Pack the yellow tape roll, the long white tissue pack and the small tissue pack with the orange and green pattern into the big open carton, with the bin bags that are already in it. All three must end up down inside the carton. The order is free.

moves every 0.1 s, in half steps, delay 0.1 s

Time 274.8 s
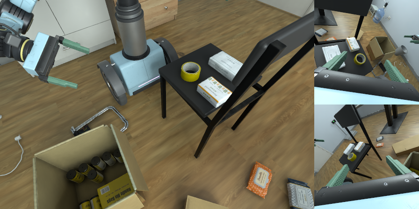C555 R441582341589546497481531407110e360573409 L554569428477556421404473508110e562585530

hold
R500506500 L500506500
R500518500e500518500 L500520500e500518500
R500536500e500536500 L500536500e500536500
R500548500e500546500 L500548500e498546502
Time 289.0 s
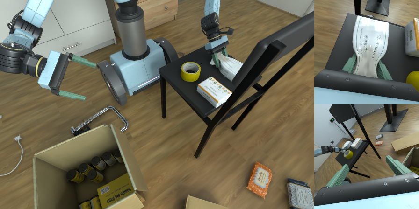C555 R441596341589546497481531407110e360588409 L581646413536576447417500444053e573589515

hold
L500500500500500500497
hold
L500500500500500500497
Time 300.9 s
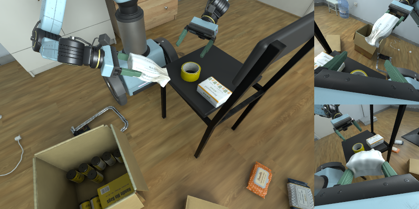C555 R479600362583550523526501404068e381595399 L529607392443549434423497564110e584566498

R456508453501534512500 L523514488510464497500
R457510455501534512500 L525516488510464497500
R454510453501534512500 L527518488510464495500
R454508453499534512500e475492510 L529518490510462495500
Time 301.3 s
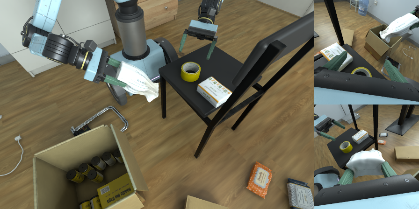C555 R468603351581559500497504400067e373592401 L535611389466556424408495538110e583567498

R452508451499536512500 L529516490510460495500
R452510453501536512500 L529516492510462495500
R452510453501536512500 L529516492510462495500
R453510455501536512500 L527520490510462495500
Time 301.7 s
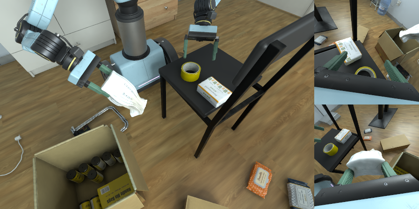C555 R458605340572566480471503404067e367589403 L541614386490562422401497510110e579575497

R451508455499534512500 L523522490510462497500
R448508454499534512497 L523524486510464499500e475520464
R450510454501536512500 L519530483510464501500e473518458
R451512455501536512497 L516536479510464501500e467518454
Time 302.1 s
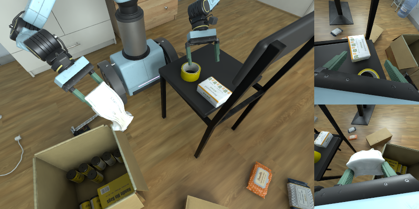C555 R447607331559572463447499415066e364587403 L547619384512568428402499482110e574581491

R453516457501534512500 L514540479510464503500
R455524461503534512500 L514534479510466503500
R461536463507534512500 L513530483510470503500
R463542465509534511500 L509524487508478503500
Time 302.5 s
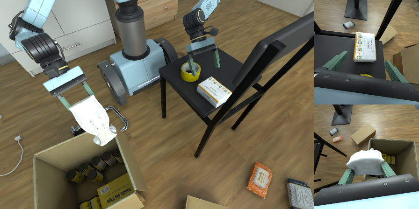C555 R436611321540577451426496432065e365587402 L550627379529574439410499457110e566585481

R466550468509534509500 L505518492504484502500e486498475
R470548472509532507500 L504510494502490500500e495494482
R474544476509528507500
R481532481507522508500
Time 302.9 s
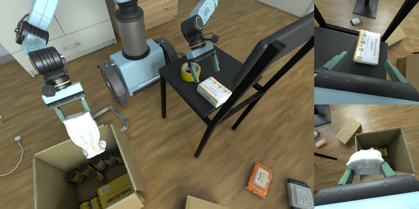C555 R430620315524583449414495450065e371590400 L552631377535576446416500445110e562585475

R485524487504516506500
R491512491502510502500
hold
R500500500
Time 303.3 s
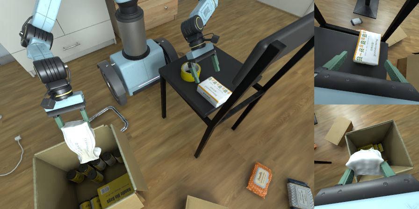C555 R425627311513586451407493464065e375591398 L552631377535577446417500445110e562585475

hold
hold
hold
hold
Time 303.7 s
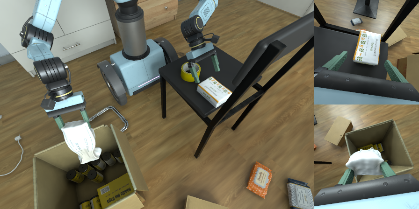C555 R425627311513586451407493464065e375591398 L552631377535577446417500445110e562585475

hold
R500518498498500500500
R502538494496498500500
R503562490496496500500
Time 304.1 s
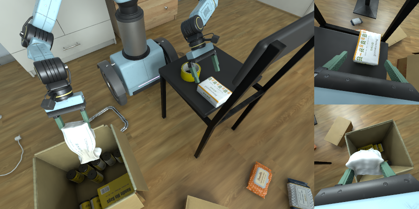C555 R425628311513586450407493464065e375591398 L552631377535577446417500445110e562585475

R503576486494496500500
R503586484492496499500e527528514
R503586486492496499500
R503586488494496500500
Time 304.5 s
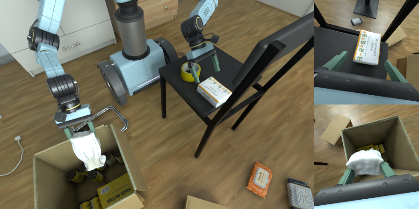C555 R426642308514584448408492462065e379596401 L552631377535577446417500445110e562585475

R503584490494498500500
R502584494
R500586498
R500586498
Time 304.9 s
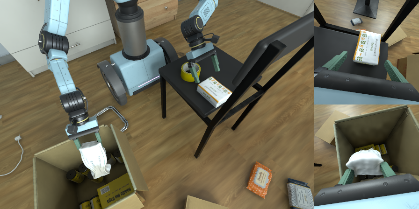C555 R427663306515582445409490461065e387600402 L552631377535577446417500445110e562585475

R500586500
R500574500
R500562500
R500548498
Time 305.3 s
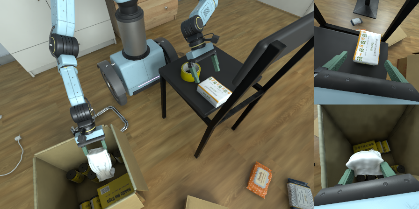C555 R427682305515582445409490461065e398601399 L552631377535577446417500445110e562585475

R498532498
R498516500
hold
hold
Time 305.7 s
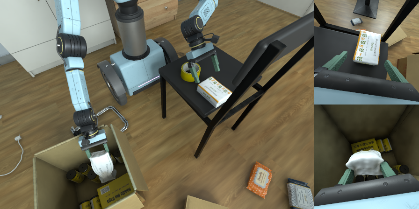C555 R426689305515582445409490461065e409598394 L552631377535577446417500445110e562585475

hold
hold
R500500498500500500537
hold
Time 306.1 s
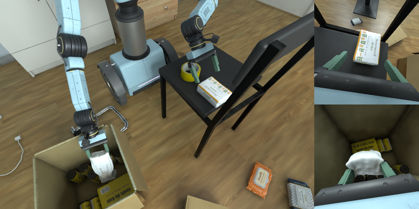C555 R427690305515582445409490461065e409598394 L552631377535577446417500445110e562585475

hold
hold
hold
hold
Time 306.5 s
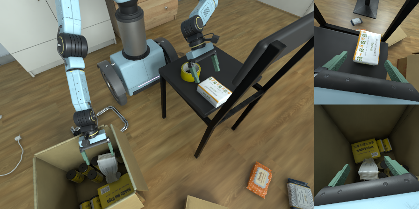C555 R427690305515582445409490461102e410597393 L552631377535577446417500445110e562585475

hold
hold
hold
hold
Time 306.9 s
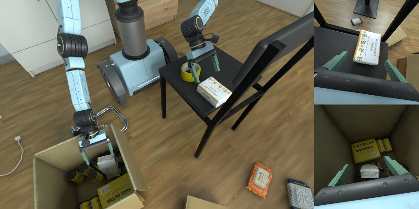C555 R427690305515582445409490461102e410597393 L552631377535577446417500445110e562585475

hold
hold
hold
hold
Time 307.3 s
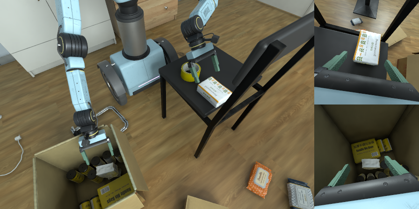C555 R427690305515582445409490461102e410597393 L552631377535577446417500445110e562585475

hold
hold
hold
hold
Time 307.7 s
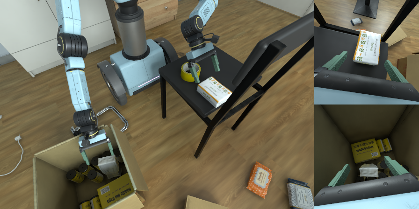C555 R427690305515582445409490461102e410597393 L552631377535577446417500445110e562585475

hold
hold
hold
hold
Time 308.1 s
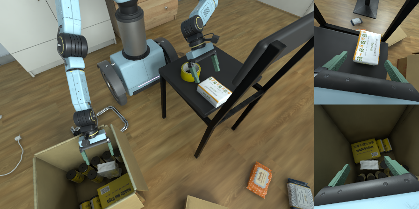C555 R427690305515582445409490461102e410597393 L552631377535577446417500445110e562585475

hold
hold
R500480500 L501512492500498500500e497492488
R502458500 L505524482e494486478
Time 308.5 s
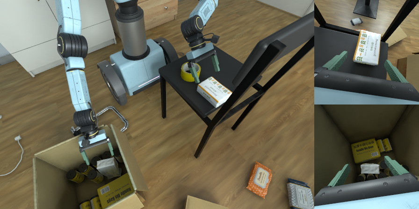C555 R427690305515582445409490461102e410597393 L552631377535577446417500445110e562585475

R500434502500498500500 L512534473e486494475
R502414502 L520546468e482496473
R502402504 L520548468e480492469
R504400506 L520540470e480492471
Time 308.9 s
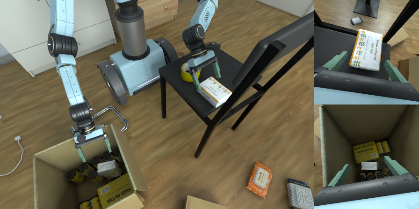C555 R427679305515582445409490460102e393601400 L554637372536577447417500444110e560583470

R509400509502496496500 L514532479
R511402513501494492500 L511522485500500500497
R513410513499492492500 L506512494
R513424513500492494500 L502504498
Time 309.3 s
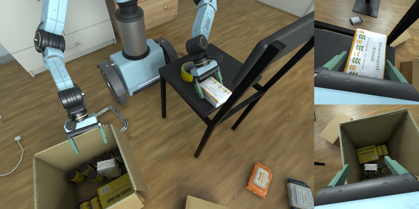C555 R428657307517582445409492459102e381598402 L557645366536577447417500444110e555582465

R509442511500494494500 L502502500500500500497
R507456510
R504476506500498498500 L500500500500500500497
hold
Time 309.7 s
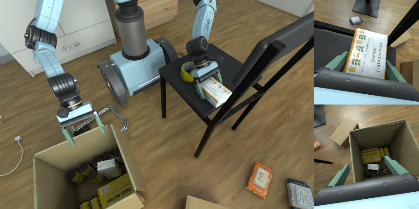C555 R430640310524580445411495455102e374594402 L558646366536577447417500444104e555583465

L500500500500500500497
hold
L500500500500500500497
hold
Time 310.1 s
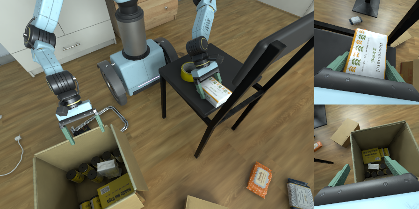C555 R430639310524580445411496454102e374594402 L558646366536577447417500444098e555583465

L500500500500500500497
hold
L500500500500500500497
hold
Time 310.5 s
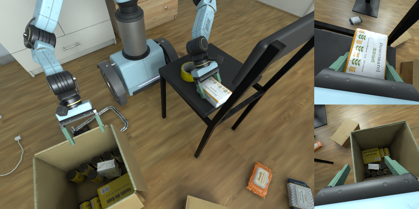C555 R430639310524580445411496454102e374594402 L558646366536577447417500444092e555583465

L500500500500500500497
hold
L500500500500500500497
hold
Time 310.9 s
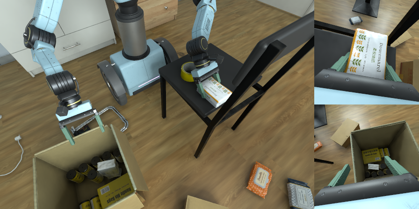C555 R430639310524580445411496454102e374594402 L558646366536577447417500444086e555583465

L500500500500500500497
hold
L500500500500500500497
hold
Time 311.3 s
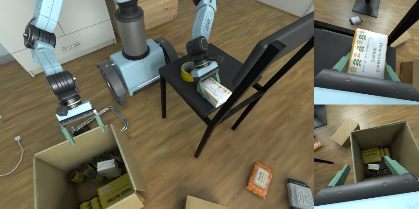C555 R430639310524580445411496454102e374594402 L558646366536577447417500444082e555583465

L500500500500500500497
hold
R500500500500500500508 L500500500500500500497
R504496506500496498500 L496486502498502500500
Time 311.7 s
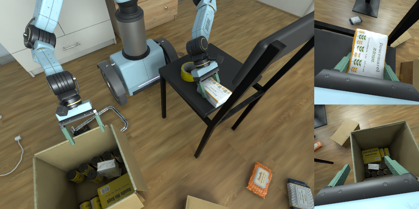C555 R430639310524580445411496454102e374594402 L558646366536577447417500444078e555583465

R515488513500488496500 L490466507496506498497
R528480524497478492500 L487440509494514496500
R539474535497472490500 L479420514492520495497
R545472543499468488500 L475416516490522495500
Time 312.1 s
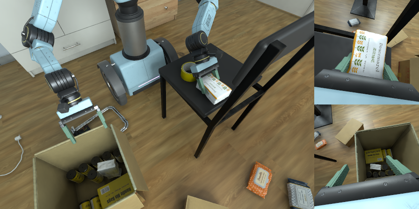C555 R434637313531579447416498447110e372593403 L556639367534575443414500449074e560581468

R545468543499464488500 L471428514488524497500
R545470543499464488500 L469446510490528499500
R545468543499464488500 L465464511490532501500
R545470545499464488500 L463478509490536503500
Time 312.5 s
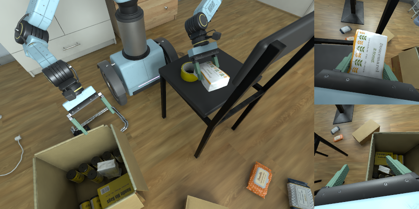C555 R443630322550575456432503427110e367590403 L550624371524569432406499465073e569577475

R545468545499466488500 L462484507490536503500e524484524
R545468545499466486500 L462486507490536503500
R543468543499466486500 L461488509492536503500
R543468543499464488500 L461490511492534503500
